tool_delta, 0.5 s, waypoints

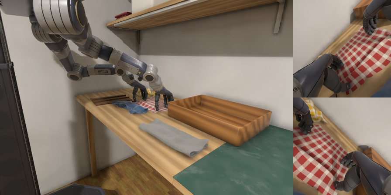R 91 294 862, 1 100 2, 70 -2 71, 58, tips 15 7 124, 21 81 125, 4 81 125, -13 81 122, -27 83 109. L -41 293 1013, 3 100 1, -90 3 -44, 56, tips 15 -9 125, 21 -80 125, 4 -81 125, -13 -82 122, -28 -83 110. Base. Camera 1070, 0 27 96, 100 -1 0

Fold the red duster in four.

R500500502500500500506t499497501i500503500m500503500r500503500l500503500 L500501501499500501507t500502500i500497500m500497500r500497500l501497500 B500500500
